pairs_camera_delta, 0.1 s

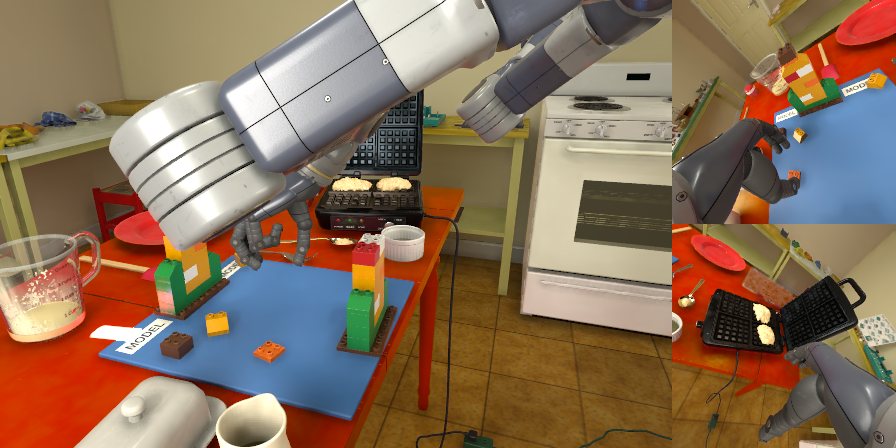R 360 -235 1088, 2 93 36, -78 -21 59, 96, tips 15 -12 123, 21 106 124, 4 106 125, -13 107 122, -28 104 102. L -84 48 676, 3 94 35, 100 -2 -1, 44, tips 15 -17 124, 23 -76 125, 6 -76 125, -10 -40 65, -21 -39 59. Base. Camera 414, -2 -93 -35

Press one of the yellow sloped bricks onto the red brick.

R: position x=+0 y=+0 z=+0 rotation rx=-0.1 ry=+0.0 rz=+0.0 thumb thumb_x=+0 thumb_y=+0 thumb_z=+0 | L: position x=-49 y=+23 z=+15 rotation rx=-0.2 ry=-6.7 rz=-2.7 grip=-1 thumb thumb_x=+0 thumb_y=+0 thumb_z=+0 index index_x=+0 index_y=+0 index_z=+0 middle middle_x=+0 middle_y=+1 middle_z=+0 ring ring_x=+0 ring_y=+0 ring_z=+0 little little_x=+0 little_y=-1 little_z=-1 | base forward=+0 left=+0 turn_left=+0.0
